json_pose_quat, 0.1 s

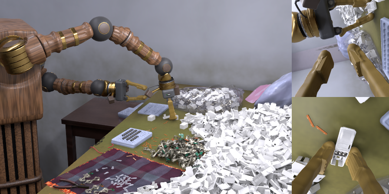R 632 -268 18, 15 -8 -99, 41 91 0, 19. L 556 -146 90, 71 -71 0, 0 0 -100, 24. Camera -220 -1936 714, 38 87 -31, 91 -41 -1
{"right": {"position": [0.632, -0.268, 0.018], "rotation": [0.083, 0.211, 0.974, -0.020], "gripper": 0.019}, "left": {"position": [0.556, -0.146, 0.090], "rotation": [0.269, -0.272, 0.654, -0.653], "gripper": 0.024}}

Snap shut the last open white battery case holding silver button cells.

{"right": {"position": [0.632, -0.268, 0.021], "rotation": [0.084, 0.211, 0.974, -0.020], "gripper": 0.013}}
